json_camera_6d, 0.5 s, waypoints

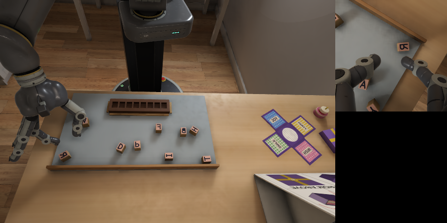R -305 69 555, 11 81 58, -87 36 -34, 36, tips 0 -31 176, 30 122 159, 0 28 178, -30 122 159. Camera 1406, 7 -55 -84
{"arm": {"position": [-0.305, 0.069, 0.555], "rotation": [0.481, 0.468, -0.742, -0.870, 0.360, -0.337], "gripper": 0.036, "thumb": [0.000, -0.031, 0.176], "index": [0.030, 0.122, 0.159], "middle": [0.000, 0.028, 0.178], "ring": [-0.030, 0.122, 0.159]}}

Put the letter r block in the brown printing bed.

{"arm": {"position": [-0.317, 0.104, 0.535], "rotation": [0.572, 0.410, -0.710, -0.805, 0.444, -0.392], "gripper": 0.036, "thumb": [0.000, -0.031, 0.176], "index": [0.030, 0.126, 0.155], "middle": [0.000, 0.028, 0.178], "ring": [-0.030, 0.126, 0.156]}}
